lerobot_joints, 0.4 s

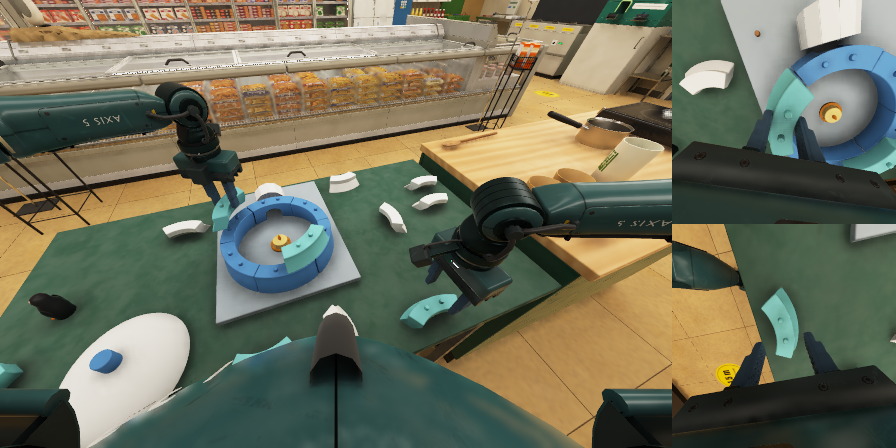R joints 106 58 -113 137 -92 77 -35, 310 -200 91, 0 0 -100, 93 37 0, 54. L joints 106 45 -109 88 -79 83 33, 514 259 141, 0 0 -100, -13 -99 0, 32. Torso joints 371. Base. Head 0 46. Camera 110 0 480, 70 0 -72, 0 -100 0
{"right_j1.pos": 105.7, "right_j2.pos": 57.9, "right_j3.pos": -113.5, "right_j4.pos": 136.7, "right_j5.pos": -91.8, "right_j6.pos": 76.9, "right_j7.pos": -34.6, "right_grip.pos": 50, "left_j1.pos": 105.6, "left_j2.pos": 45.3, "left_j3.pos": -108.7, "left_j4.pos": 88.1, "left_j5.pos": -78.9, "left_j6.pos": 83.2, "left_j7.pos": 32.6, "left_grip.pos": 30, "t1.pos": 370.5, "forward.pos": 0.0, "left.pos": 0.0, "turn_left.pos": 0.0, "pan.pos": 0.0, "tilt.pos": 45.8}

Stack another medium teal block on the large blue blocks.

{"right_j1.pos": 105.7, "right_j2.pos": 57.8, "right_j3.pos": -113.5, "right_j4.pos": 136.7, "right_j5.pos": -91.7, "right_j6.pos": 76.9, "right_j7.pos": -34.5, "right_grip.pos": 50, "left_j1.pos": 102.0, "left_j2.pos": 37.1, "left_j3.pos": -105.4, "left_j4.pos": 78.2, "left_j5.pos": -78.9, "left_j6.pos": 83.8, "left_j7.pos": 2.9, "left_grip.pos": 0, "t1.pos": 370.6, "forward.pos": 0.0, "left.pos": -0.1, "turn_left.pos": 0.0, "pan.pos": 0.1, "tilt.pos": 45.8}
